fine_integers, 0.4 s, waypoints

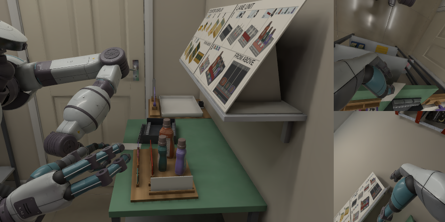R 544 -509 291, 71 68 17, 60 -71 36, 119, tips 21 -14 152, 30 130 154, 6 130 155. L 515 -9 4, 70 71 -9, 7 6 100, 24, tips 21 -35 153, 30 -80 154, 6 -80 154. Camera 602 -948 548, 18 92 -36, 98 -18 2
54361,-50948,29117,-15594,-9949,-21537,11900,2127,-1355,15192,2995,12955,15362,573,13024,15452,51507,-852,448,7611,18570,16962,2446,2124,-3525,15312,3018,-7976,15427,591,-8044,15417

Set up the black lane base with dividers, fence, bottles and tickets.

54357,-50933,29131,-15588,-9946,-21543,11900,2124,-1353,15192,2996,12954,15362,572,13022,15453,54096,2145,385,7603,18656,17101,2454,2114,-3475,15304,3021,-7978,15425,594,-7989,15432
